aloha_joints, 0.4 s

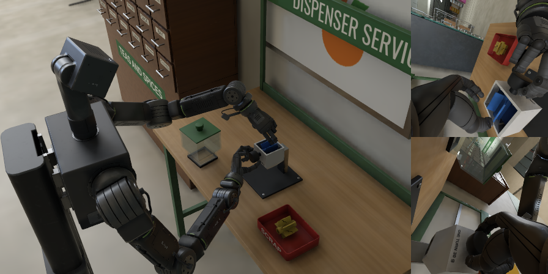R joints 15 4 -37 82 -5 12 -52, 585 61 898, 100 8 -1, -7 91 41, 40, tips 13 12 104, 20 65 105, 5 65 105, -9 36 47, -18 35 43. L joints 55 20 -41 79 61 -69 -59, 646 67 959, 48 4 -88, -8 100 0, 37, tips 13 -14 104, 20 -64 105, 6 -64 105, -9 -34 55, -18 -32 50. Torso joints 720. Base. Camera 1 -973 1945, 29 73 -62, 91 -42 -7
[0.959, 0.355, -0.711, 1.384, 1.062, -1.199, -1.037, 0.46, 0.013, -0.014, 0.104, 0.020, -0.064, 0.105, 0.006, -0.064, 0.105, -0.009, -0.034, 0.055, -0.018, -0.032, 0.050, 0.266, 0.063, -0.639, 1.436, -0.094, 0.213, -0.916, 0.50, 0.013, 0.012, 0.104, 0.020, 0.065, 0.105, 0.005, 0.065, 0.105, -0.009, 0.036, 0.047, -0.018, 0.035, 0.043, 0.720, 0.000, 0.000, 0.000]

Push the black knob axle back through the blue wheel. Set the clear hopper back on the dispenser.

[0.959, 0.356, -0.711, 1.384, 1.062, -1.199, -1.037, 0.47, 0.012, -0.014, 0.104, 0.020, -0.064, 0.105, 0.006, -0.064, 0.105, -0.009, -0.034, 0.054, -0.018, -0.032, 0.049, 0.176, 0.083, -0.636, 1.549, -0.111, 0.183, -0.937, 1.00, 0.013, -0.009, 0.104, 0.020, 0.086, 0.105, 0.005, 0.088, 0.105, -0.009, 0.034, 0.054, -0.018, 0.034, 0.047, 0.720, 0.000, 0.000, 0.000]
